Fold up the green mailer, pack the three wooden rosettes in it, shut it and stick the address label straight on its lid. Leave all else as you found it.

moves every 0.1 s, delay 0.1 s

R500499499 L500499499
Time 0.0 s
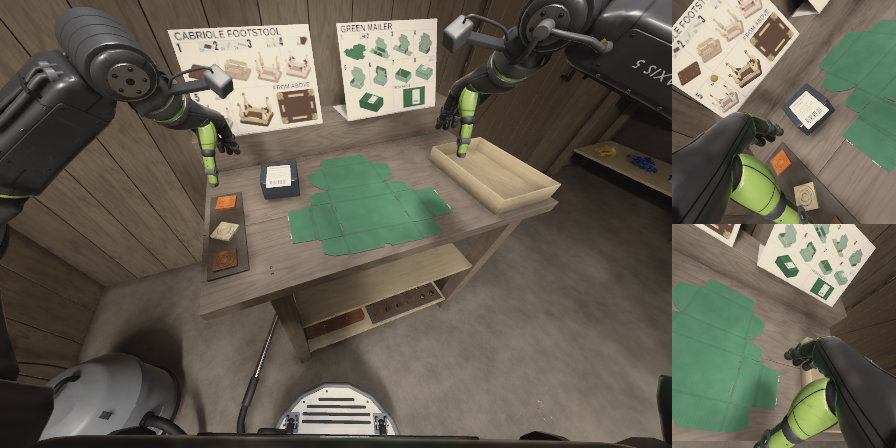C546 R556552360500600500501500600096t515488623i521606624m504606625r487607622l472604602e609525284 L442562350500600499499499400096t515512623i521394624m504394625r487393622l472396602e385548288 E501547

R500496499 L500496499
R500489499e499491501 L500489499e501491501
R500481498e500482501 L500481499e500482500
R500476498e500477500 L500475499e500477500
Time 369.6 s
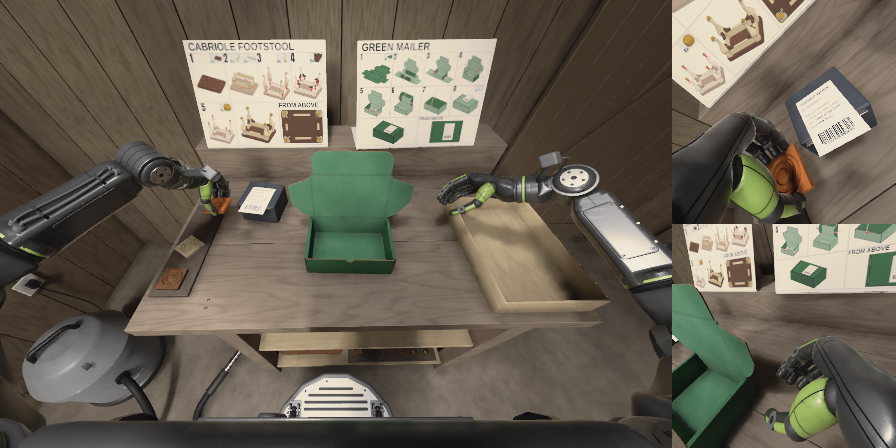C548 R570598353426564482476500597037t515521624i521573625m504573625r488573622l473576609e621580265 L423608361499600501491501400052t515488624i521421625m504421626r488425622l473426609e377566275 E500549

L546498476499498499500t502465492i500520496m501512497
L546499476e512504516
L546499475500499500500e514504518
L546498476500498500500
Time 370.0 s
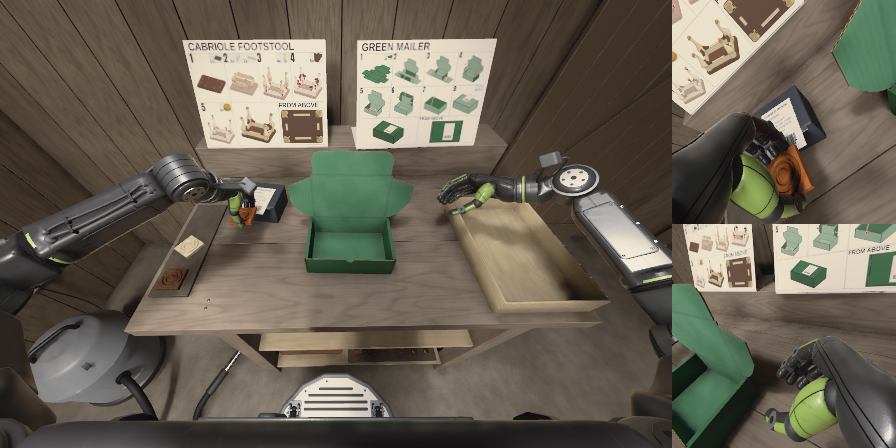C548 R570598353426564482476500597037t515521624i521573625m504573625r488573622l473576609e621580265 L444607351500600500494500400052t515488624i521421625m504421626r488425622l473426609e381568281 E500549

L546499477
L547500480500499500500
L549500487
L551501494e541507532
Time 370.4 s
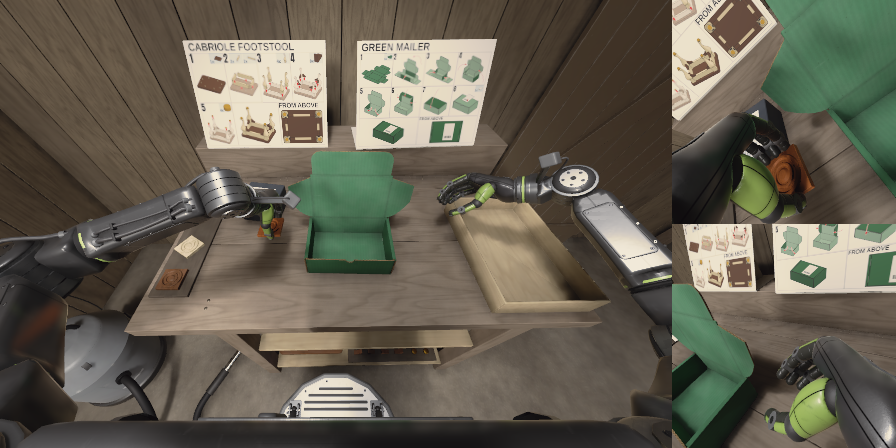C548 R570598353426564482476500597037t515521624i521573625m504573625r488573622l473576609e621580265 L464608342500600501496501400052t515488624i521421625m504421626r488425622l473426609e394573293 E500549

L551501497499500500500e544504530
L551500497e547503527
L551500497
L551501497
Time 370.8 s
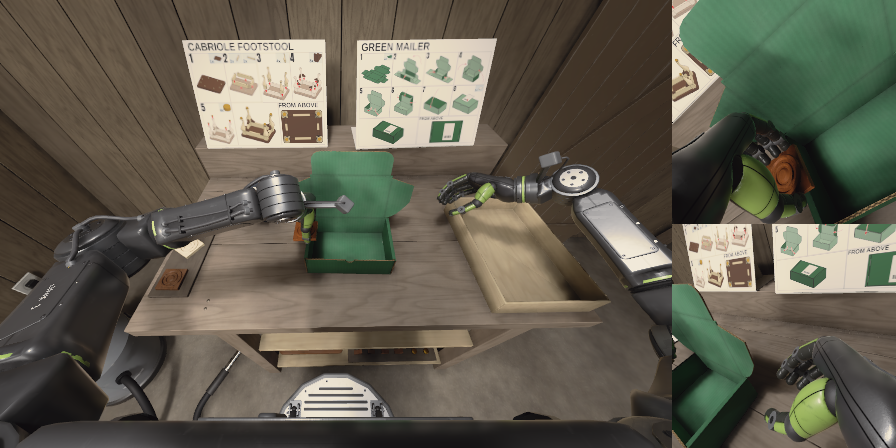C548 R570598353426564482476500597037t515521624i521573625m504573625r488573622l473576609e621580264 L487608341499600500496500400052t515488624i521421625m504421626r488425622l473426609e414575305 E500549

L550501497
L550501496
L550500497e550499508
L549502498e548497505
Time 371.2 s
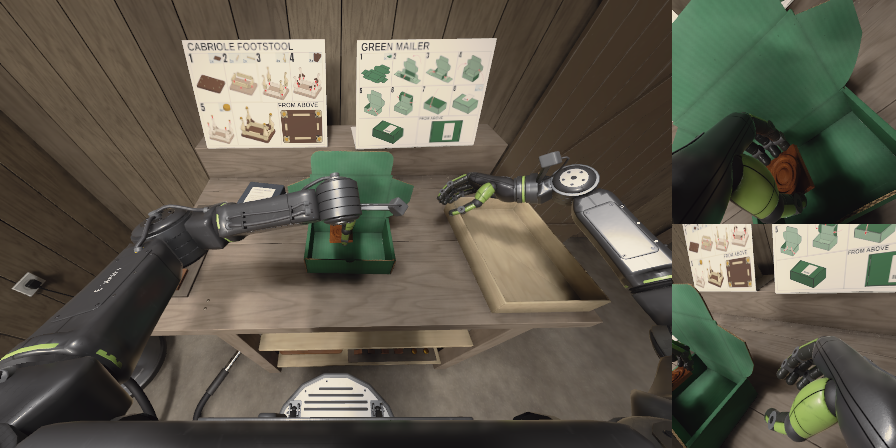C548 R569598353426564482476500597037t515521624i521573625m504573625r488573622l473576609e620580264 L510609340499600500496500400052t515488624i521421625m504421626r488425622l473426609e436576310 E500549

L543510502e541500501
L533519505
L517528504
L503535502
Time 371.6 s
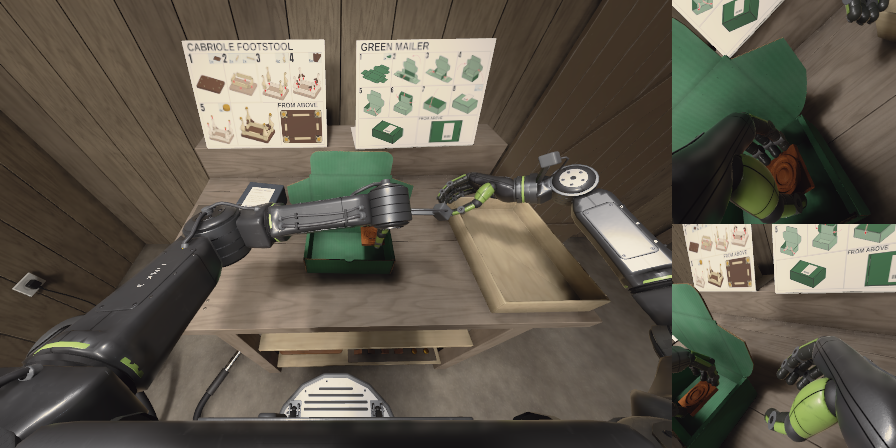C548 R569598353426564482476500597037t515521624i521573625m504573625r488573622l473576609e620580264 L527615342499600500496500400052t515488624i521421625m504421626r488425622l473426609e450578309 E500549

L497535500
L497530499
L499523499e500509496
L499516499t501474496i499514498m500509498r500502500e501505498
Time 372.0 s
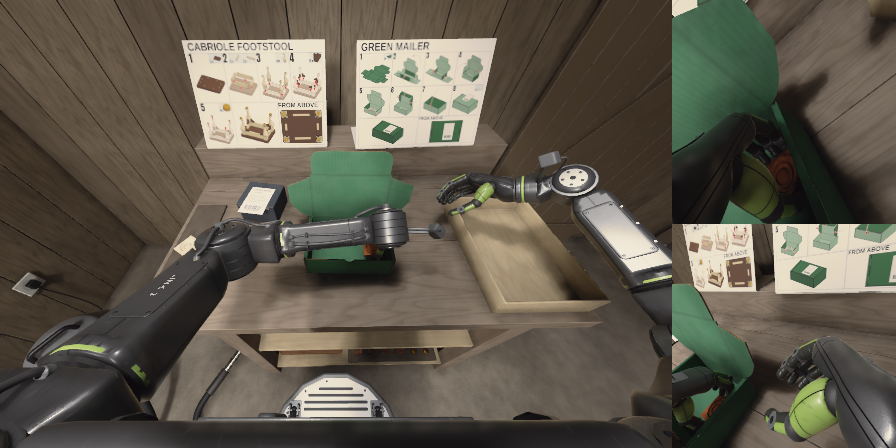C548 R569598353426564482476500597037t515521624i521573625m504573625r488573622l473576609e620580264 L527630342499600500496500400052t515488624i521421625m504421626r488425622l473426609e449584307 E500549

L499508499t500491499i500505499m500503499r500501500
Lt499501500i500499500m500499500r500499501l500499500
Lt500503500i500497500m500496500r500496501l500496500
Lt500504500i500495500m500495500r500494501l500494500
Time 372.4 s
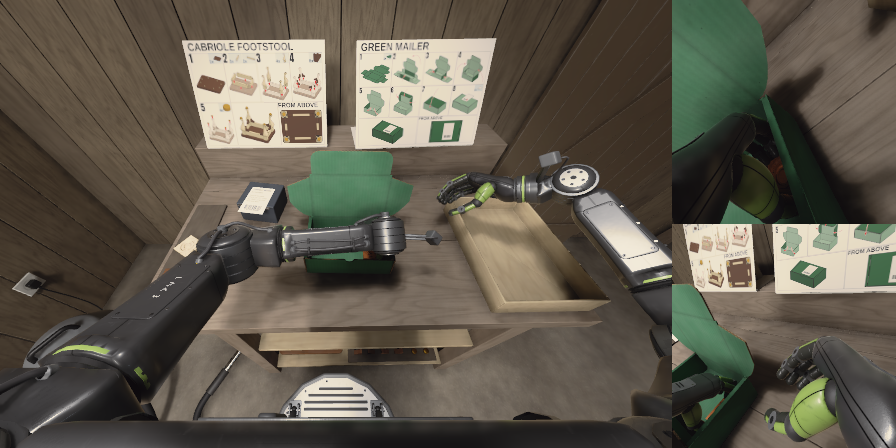C548 R569598353426564482476500597037t515521624i521573625m504573625r488573622l473576609e620580265 L527632343499600501496501400056t516490624i521420625m504420626r488426621l473426609e449584307 E500549

Lt500507500i500490500m500491500r500485501l500485500
Lt499505500i500493500m500494500r500485501
Lt499502500i500497500r500486500
Li500501500r500497500
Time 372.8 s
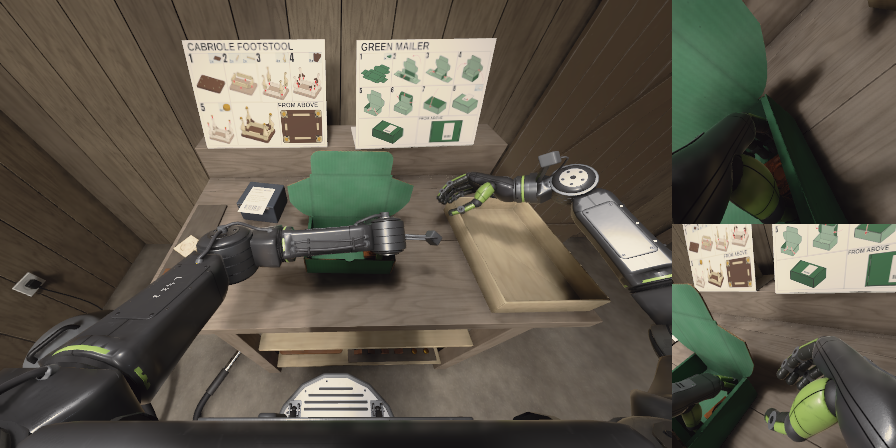C548 R569598353426564482476500597037t515521624i521573625m504573625r488573622l473576609e620580265 L527632342500600500496500400067t515494625i521411626m504413625r488411622l472410609e449584307 E500549

Lt499500500r500502500
Lm500499500
Lm500499500
hold
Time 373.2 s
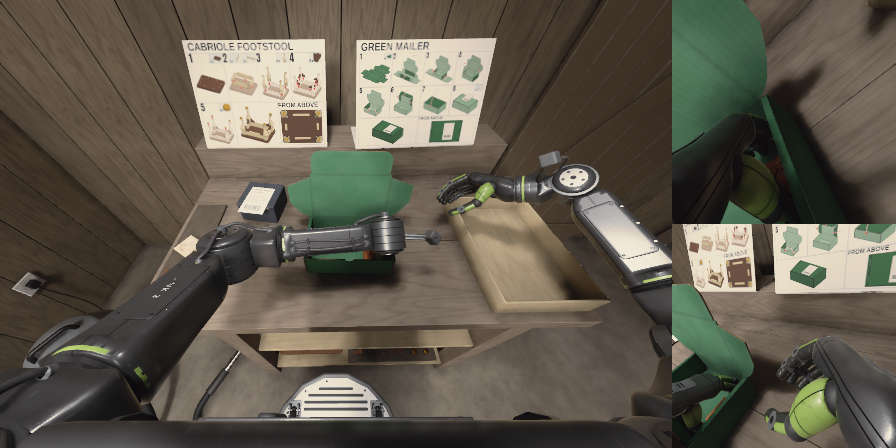C548 R569598353426564482476500597037t515521624i521573625m504573625r488573622l473576609e620580265 L527632342500600500496500400067t515494625i521412626m504412625r488411622l473411609e449584307 E500549

L498499498
L498487498m500499500
L499472499t499503500i500499500m500498500r500499500l500497499
L499460499t500502500m500499500
L497455498t500504500i500496500m500496500r500496500l500495498e500479508
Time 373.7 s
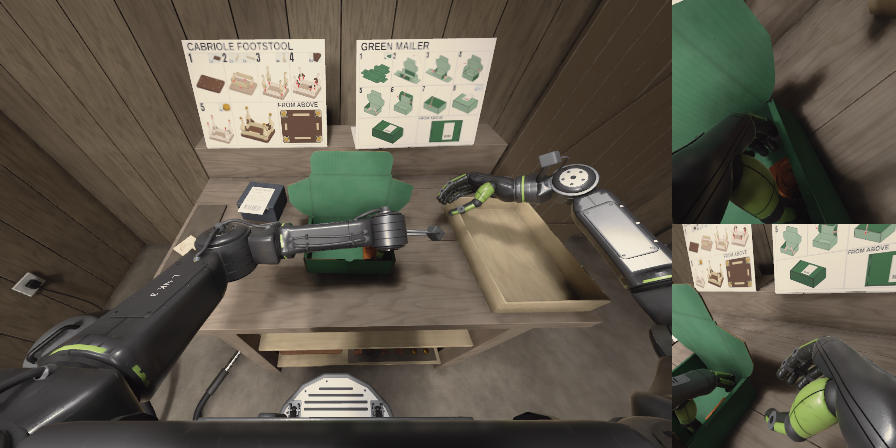C548 R569598353426564482476500597037t515521624i521573625m504573625r488573622l473576609e620580264 L527625342500600500496500400069t514495625i521412626m504411625r488411622l473410609e449580308 E500549

L484460494m500497500e488482507
L469469491e474488505
L456482493e461496501
L448492497e453500497
